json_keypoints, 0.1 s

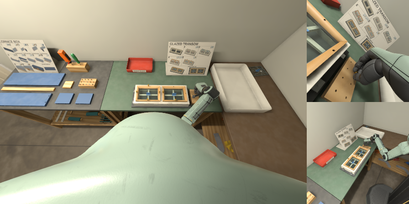R 591 -389 46, 7 -17 -98, 100 1 7, 2, tips 19 45 148, 31 66 150, 8 64 149, -13 49 74. Base. Head 0 62. Camera 94 0 814, 47 0 -88, 0 -100 0
{"arm": {"points": [582.5, -368.6, 164.3, 580.4, -389.5, 45.7, 602.0, -389.4, 47.2], "thumb": [19.2, 44.6, 148.4], "index": [30.6, 66.5, 150.0], "middle": [8.4, 64.4, 149.3], "ring": [-13.3, 48.5, 74.4]}, "base": [0.0, 0.0, 0.000], "head": [0.001, 1.081]}

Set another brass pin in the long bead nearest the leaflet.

{"arm": {"points": [582.5, -368.7, 168.2, 581.0, -389.7, 49.6, 601.5, -389.5, 51.0], "thumb": [20.2, 50.2, 147.0], "index": [30.1, 64.1, 149.2], "middle": [7.9, 62.8, 148.5], "ring": [-13.3, 49.0, 71.4]}}
